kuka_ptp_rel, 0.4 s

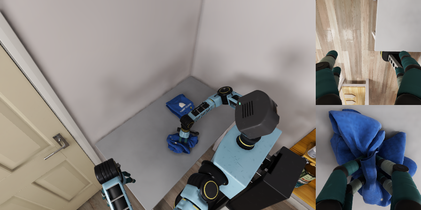R joints 67 31 -97 108 65 -78 -38, 373 -64 47, 0 0 -100, -48 88 0, 5, tips 18 -8 132, 19 14 133, -19 20 131, -19 -4 131. L joints -57 79 81 114 -85 115 -75, 328 466 334, 0 0 -100, 0 -100 0, 112, tips 19 66 131, 19 -66 131, -19 -66 131, -19 66 131. Torso joints 754. Base. Camera 52 480 1146, 47 -44 -76, -70 -72 -2

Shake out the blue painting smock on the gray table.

R: PTP_REL {A1 0.37, A2 0.00, A3 -0.18, A4 0.28, A5 0.24, A6 -0.02, A7 0.27}
R: GRIP(0.0)
R: SET_thumb({thumb_x 0.0, thumb_y 13.0, thumb_z -10.3})
R: SET_index({index_x 0.0, index_y -19.7, index_z -16.3})
R: SET_middle({middle_x 0.0, middle_y -20.6, middle_z -13.1})
R: SET_ring({ring_x 0.0, ring_y 18.9, ring_z -15.7})
L: PTP_REL {A1 0.24, A2 -0.01, A3 -0.02, A4 -0.11, A5 0.00, A6 0.22, A7 -0.11}
SET_torso({t1 4.2})
